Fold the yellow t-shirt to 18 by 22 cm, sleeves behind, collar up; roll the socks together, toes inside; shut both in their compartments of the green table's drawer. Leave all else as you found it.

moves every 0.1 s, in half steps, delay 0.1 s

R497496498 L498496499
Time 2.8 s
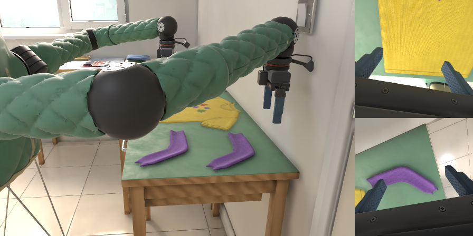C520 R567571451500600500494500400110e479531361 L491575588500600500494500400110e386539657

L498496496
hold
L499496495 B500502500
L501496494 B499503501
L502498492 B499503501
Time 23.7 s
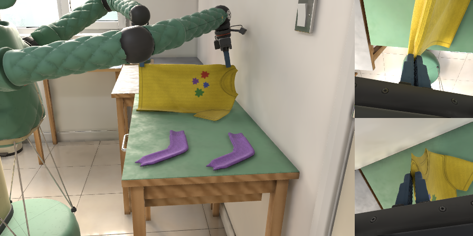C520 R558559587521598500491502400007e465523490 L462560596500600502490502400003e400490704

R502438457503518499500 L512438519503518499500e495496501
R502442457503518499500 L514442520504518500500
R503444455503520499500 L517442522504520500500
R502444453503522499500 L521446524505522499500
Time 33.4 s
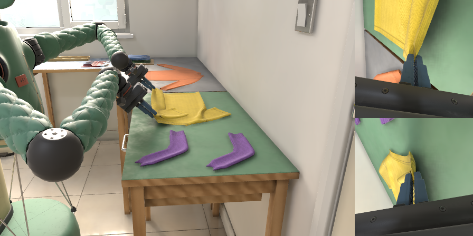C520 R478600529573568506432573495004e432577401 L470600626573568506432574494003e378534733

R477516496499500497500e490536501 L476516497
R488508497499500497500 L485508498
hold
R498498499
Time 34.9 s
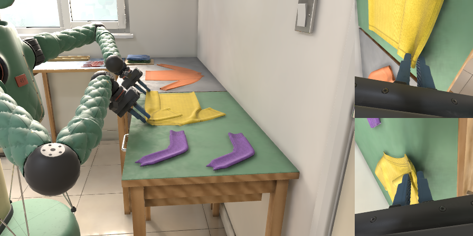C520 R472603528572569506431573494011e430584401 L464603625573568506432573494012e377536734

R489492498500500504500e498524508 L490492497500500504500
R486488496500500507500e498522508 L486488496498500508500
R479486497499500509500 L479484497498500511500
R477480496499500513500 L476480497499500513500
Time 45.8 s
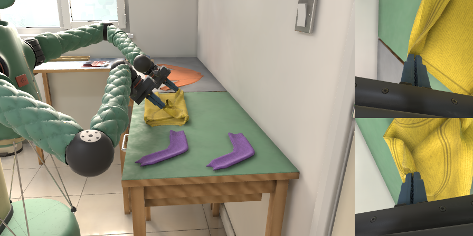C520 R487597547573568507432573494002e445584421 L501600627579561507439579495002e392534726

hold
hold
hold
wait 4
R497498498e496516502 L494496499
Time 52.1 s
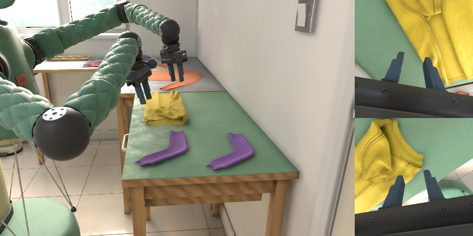C520 R472584524522597506467513407036e436562403 L502577574513599502426509566036e430506681

R500506493495474509500 L513500427504532514500e554518420
R500506493495474509500 L511498427504532514500e550520423
R500506496496476507500 L509500433502530513500e546520427
R499506497499480506500 L507500437503528511500
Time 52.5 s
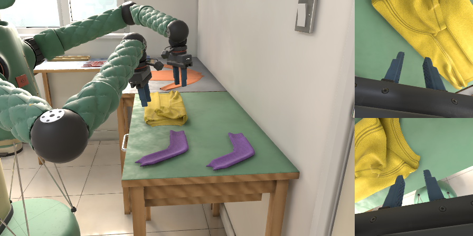C520 R473585523515599506482509402036e435563402 L505577560505600503440500580036e437508669

R498506499499484506500 L506500443502524508500
R498508499498486503500 L502504445501524505500
R500508500498488503500 L500510449500524504500e529522443
R500510500500490504500 L499516451500522504500e526522444
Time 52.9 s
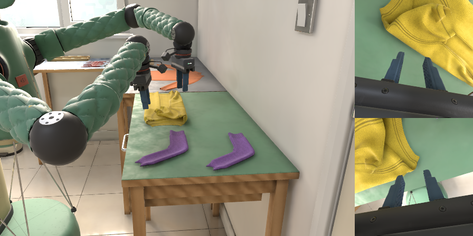C520 R473588522511599506493507400036e435564402 L506579548499600504456496590036e444510657

R502510501500490504500 L497522450500522504500
R503512499499490502500 L497530450501522503500
R502514501499490502500 L497532454501522503500
R502514501501492503500 L496534456501522503500
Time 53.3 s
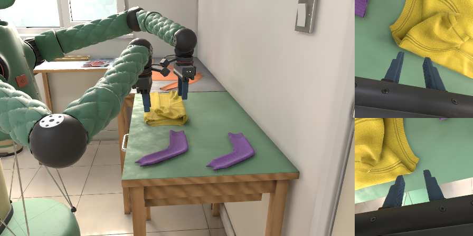C520 R474591522508599507501507400036e435565402 L506584537497600505471494596036e448514647

R502514501501492503500 L495534457501522503500e522532448
R502512501499492502500 L496532460501518503500e518526450
R502510501499494502500 L496528463499516502500
R502508501500496500500 L496524472499514502500
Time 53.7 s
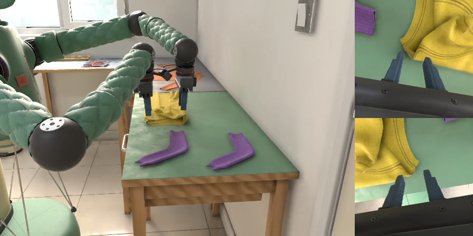C520 R475594521505600507507507400036e434567402 L506592527495600506487493599036e453519636

R502506501502496501500 L496520479499512502500
R499502502 L497508489500506500500
hold
hold
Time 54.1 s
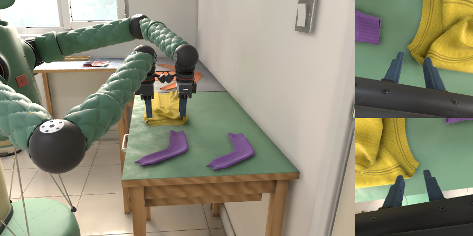C520 R475596521505600508508508401036e434568401 L506596524494600506492493599036e454522634

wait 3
R498498503 L498498503
L500498504
hold
R498496503
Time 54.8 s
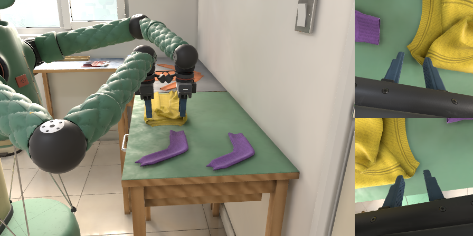C520 R475596522505600508508508401036e434568401 L506596524494600506492493599036e454522634

hold
hold
R500502500e501500503 L497502501
R500508500 L498506499502500501500
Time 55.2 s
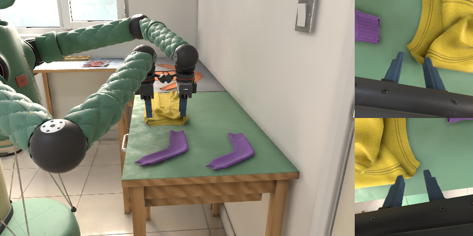C520 R475596522505600508508507401036e434568401 L506596524495600506492493599036e454522634

R499512497501500498500 L498512496
R499514497 L498516496502500501500
R499516497501500498500 L498518496501500503500
R501518498501500498500 L498518496
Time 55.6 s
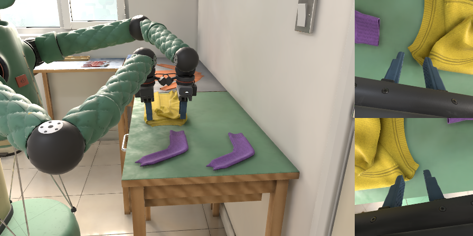C520 R475599521505600508509508401036e433569400 L506599524494599508492492599036e454524632

R501518498501500498500 L497516498
R499514497 L498514499e505512484
R497512501 L499512502e505510484
R498510503 L498508503500500500500e505516487
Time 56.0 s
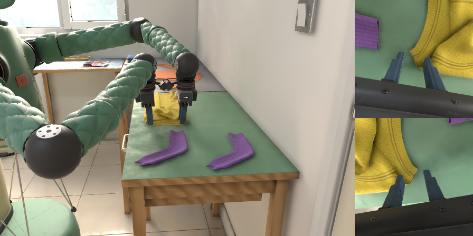C520 R476603520506599509509508401036e432571399 L506603523492599508492492599036e455525631

R499510506 L497508505
R499510506 L497510505
R497508505 L499510506
R497506505 L499508506
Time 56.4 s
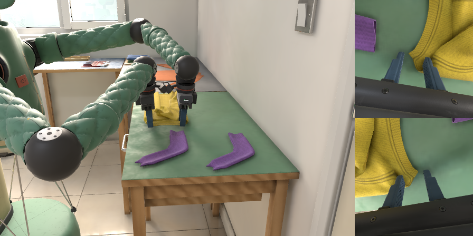C520 R476605521506599509509509401036e432572400 L506605523492599508492492599036e455526631

R497506505 L497506505
R498504503 L497504505
R498504503
R498504503500500500500
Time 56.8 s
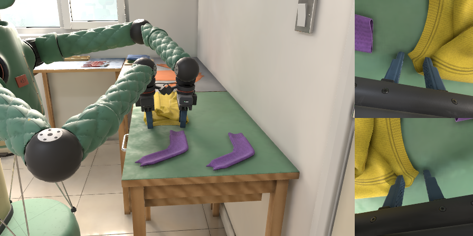C520 R476606522506599509509509401036e432573400 L506607524493599507492492599037e455527632

hold
hold
R499504506500500500493 L497502505502500501493
R498504508500500500487 L497502510502500501487
R497504512 L496502511
